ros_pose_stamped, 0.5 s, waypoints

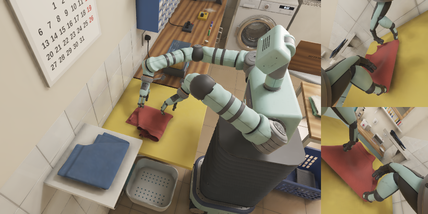R 608 -26 938, 1 10 -99, 18 98 10, 47, tips 13 10 104, 18 69 105, 4 69 105. L 471 -1 937, 8 6 -100, -77 -63 -10, 50, tips 13 -8 105, 18 -71 105, 4 -71 105. Base. Camera 410 744 1810, 9 -65 -75, -98 -19 4
right_pose: {position: {x: 0.6077, y: -0.0263, z: 0.9377}, orientation: {x: 0.091, y: 0.995, z: 0.051, w: 0.003}}
right_gripper: {position: 0.0467}
right_thumb: {thumb_x: 0.0128, thumb_y: 0.0096, thumb_z: 0.1042}
right_index: {index_x: 0.0176, index_y: 0.0688, index_z: 0.1051}
right_middle: {middle_x: 0.0036, middle_y: 0.0691, middle_z: 0.1049}
left_pose: {position: {x: 0.4708, y: -0.0012, z: 0.9373}, orientation: {x: -0.901, y: 0.431, z: -0.022, w: 0.045}}
left_gripper: {position: 0.0501}
left_thumb: {thumb_x: 0.0128, thumb_y: -0.0082, thumb_z: 0.1050}
left_index: {index_x: 0.0177, index_y: -0.0709, index_z: 0.1055}
left_middle: {middle_x: 0.0035, middle_y: -0.0709, middle_z: 0.1050}
base: {forward: 0.0000, left: 0.0000, turn_left: 0.000}

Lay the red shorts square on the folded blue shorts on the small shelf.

right_pose: {position: {x: 0.6051, y: -0.0253, z: 0.8987}, orientation: {x: 0.091, y: 0.994, z: 0.056, w: 0.003}}
right_gripper: {position: 0.0466}
right_thumb: {thumb_x: 0.0130, thumb_y: 0.0102, thumb_z: 0.1042}
right_index: {index_x: 0.0176, index_y: 0.0685, index_z: 0.1051}
right_middle: {middle_x: 0.0036, middle_y: 0.0688, middle_z: 0.1048}
left_pose: {position: {x: 0.4721, y: 0.0017, z: 0.9004}, orientation: {x: -0.899, y: 0.434, z: -0.025, w: 0.049}}
left_thumb: {thumb_x: 0.0130, thumb_y: -0.0076, thumb_z: 0.1047}
left_index: {index_x: 0.0177, index_y: -0.0707, index_z: 0.1056}
left_middle: {middle_x: 0.0037, middle_y: -0.0702, middle_z: 0.1051}
